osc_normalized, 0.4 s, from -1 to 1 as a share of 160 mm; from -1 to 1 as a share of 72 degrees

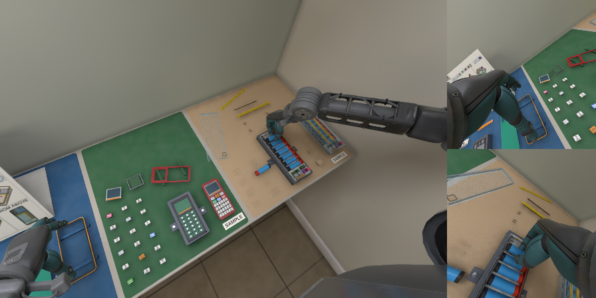R 425 -374 861, -31 -1 -95, 95 -5 -31, 4, tips 16 34 124, 16 61 125, 7 45 63, -10 43 55. L 368 312 980, 0 1 -100, -100 0 0, 96, tips 15 12 123, 21 -106 124, 4 -106 125, -13 -107 122. Base. Camera 184 50 1499, 39 -30 -87, -51 -86 7

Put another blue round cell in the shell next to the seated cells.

[0.001, 0.002, 0.026, 0.000, -0.043, 0.007, 0.86, -0.012, -0.124, 0.040, -0.018, 0.112, 0.034, 0.000, 0.000, 0.000, 0.000, 0.000, 0.000, 0.000, 0.000, 0.000, 0.000, 0.000, 0.000, -1.00, 0.000, 0.000, 0.000, 0.000, 0.000, 0.000, 0.000, 0.000, 0.000, 0.000, 0.000, 0.000, 0.000, 0.000, 0.000]
